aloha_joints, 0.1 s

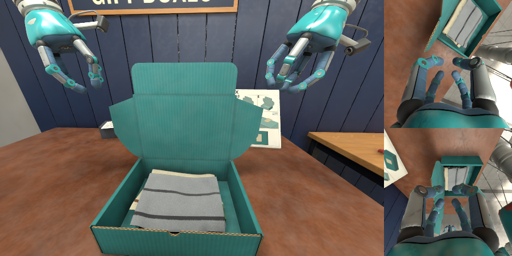R joints 93 69 -79 104 115 -69 -80, 459 -194 313, 4 36 -93, -68 70 24, 27, tips 0 -20 123, 20 0 123, 0 20 123, -20 0 123. L joints 104 71 -96 100 -55 68 -61, 466 230 312, 0 -32 -95, -22 -92 32, 27, tips 0 21 123, 20 0 123, 0 -20 123, -20 0 123. Torso joints 499. Base. Head 0 22. Camera 169 0 330, 93 0 -37, 0 -100 0
[1.810, 1.236, -1.677, 1.747, -0.967, 1.180, -1.065, 0.22, 0.000, 0.021, 0.123, 0.020, 0.000, 0.123, 0.000, -0.020, 0.123, -0.020, 0.000, 0.123, 1.624, 1.201, -1.387, 1.824, 2.015, -1.213, -1.396, 0.21, 0.000, -0.020, 0.123, 0.020, 0.000, 0.123, 0.000, 0.020, 0.123, -0.020, 0.000, 0.123, 0.499, 0.000, 0.000, 0.000, 0.001, 0.383]

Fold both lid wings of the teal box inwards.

[1.770, 1.224, -1.643, 1.697, -0.950, 1.182, -1.207, 0.22, 0.000, 0.022, 0.123, 0.021, 0.000, 0.123, 0.000, -0.021, 0.123, -0.021, 0.000, 0.123, 1.605, 1.191, -1.376, 1.786, 2.029, -1.204, -1.430, 0.22, 0.000, -0.021, 0.124, 0.021, 0.000, 0.123, 0.000, 0.020, 0.123, -0.020, 0.000, 0.123, 0.499, 0.000, 0.000, 0.000, 0.001, 0.383]
